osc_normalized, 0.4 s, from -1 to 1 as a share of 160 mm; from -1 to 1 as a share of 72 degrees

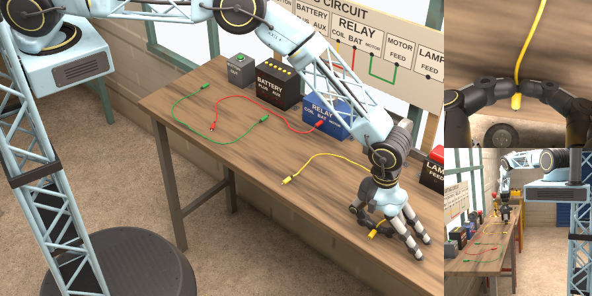R 614 -656 4, -2 -2 -100, 38 -93 1, 3, tips 0 -14 158, 30 121 160, 0 11 160, -30 125 157. Base. Camera -112 -1284 1114, 33 68 -66, 87 -49 -7

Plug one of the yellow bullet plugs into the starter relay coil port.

[0.000, -0.002, 0.110, 0.000, 0.000, 0.000, 1.00, 0.000, 0.014, -0.011, 0.000, -0.021, 0.020, 0.000, -0.018, -0.007, 0.000, -0.036, 0.030, 0.000, 0.000, 0.000]
